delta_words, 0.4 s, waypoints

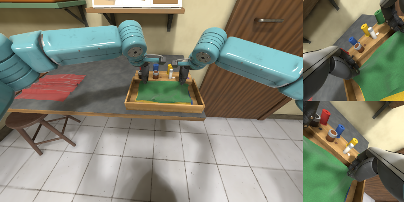R 147 294 413, 0 100 3, 6 -3 100, 0, tips 16 40 124, 22 54 125, 4 53 124. L -30 285 408, 0 100 -1, -6 -1 -100, 0, tips 16 -40 124, 21 -54 125, 4 -53 124. Base. Head 4 46. Camera 351, 0 72 69, 100 0 0

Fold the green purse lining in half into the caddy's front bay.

R right 1 down 14 away 11 tipaway 3t501501500i500498499m500500500 L down 20 away 19 tipaway 5t501499500i500502499m500500500 E500500
